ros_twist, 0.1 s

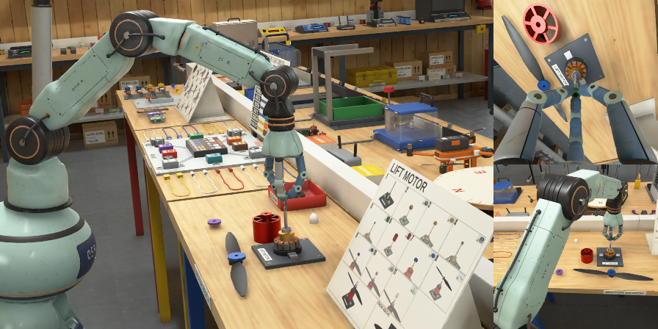R 576 -146 150, -1 0 -100, 75 -67 -1, 11, tips 0 -13 146, 13 6 147, -12 7 146. Base. Camera 602 -1868 662, -6 97 -25, 100 5 -6

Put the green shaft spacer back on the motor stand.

twist: {linear: {x: 0.000, y: 0.000, z: -0.120}, angular: {x: 0.00, y: 0.00, z: 0.00}}
gripper: {position: 0.000}
thumb: {thumb_x: 0.000, thumb_y: 0.000, thumb_z: 0.000}
index: {index_x: 0.000, index_y: 0.000, index_z: 0.000}
middle: {middle_x: 0.000, middle_y: 0.000, middle_z: 0.000}
cmd_vel: {linear: {x: 0.000, y: 0.000}, angular: {z: 0.00}}
